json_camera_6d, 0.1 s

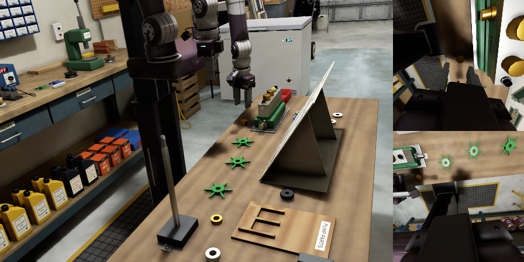R 51 -188 1166, 11 91 41, -38 42 -83, 5. L 188 -113 1407, 9 88 46, 69 28 -66, 44. Base. Camera 1385, -11 -91 -40
{"right": {"position": [0.051, -0.188, 1.166], "rotation": [0.920, 0.065, -0.387, -0.377, 0.418, -0.826], "gripper": 0.005}, "left": {"position": [0.188, -0.113, 1.407], "rotation": [0.715, -0.379, 0.588, 0.694, 0.281, -0.662], "gripper": 0.044}, "base": [0.000, 0.000, 0.000]}

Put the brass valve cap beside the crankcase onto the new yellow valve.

{"right": {"position": [0.051, -0.188, 1.166], "rotation": [0.920, 0.065, -0.387, -0.378, 0.418, -0.826], "gripper": 0.000}, "left": {"position": [0.191, -0.092, 1.415], "rotation": [0.507, -0.410, 0.758, 0.857, 0.144, -0.496], "gripper": 0.044}, "base": [0.000, 0.000, 0.000]}
